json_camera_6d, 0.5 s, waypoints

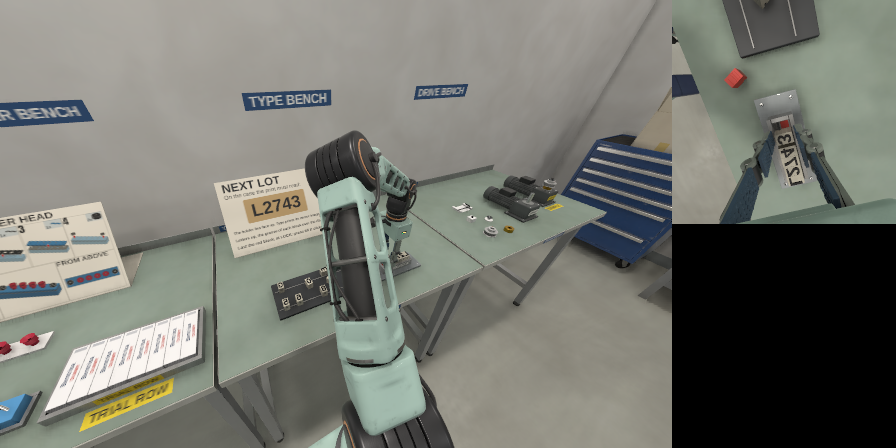R 189 124 811, 0 81 58, -42 -53 74, 36. Base. Camera 634, 0 -82 -58
{"arm": {"position": [0.189, 0.124, 0.811], "rotation": [-0.908, 0.245, -0.341, -0.420, -0.529, 0.737], "gripper": 0.036}, "base": [0.000, 0.000, 0.000]}

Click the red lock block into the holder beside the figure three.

{"arm": {"position": [0.178, 0.110, 0.783], "rotation": [-0.872, 0.286, -0.397, -0.490, -0.508, 0.708], "gripper": 0.036}, "base": [0.000, 0.000, 0.000]}
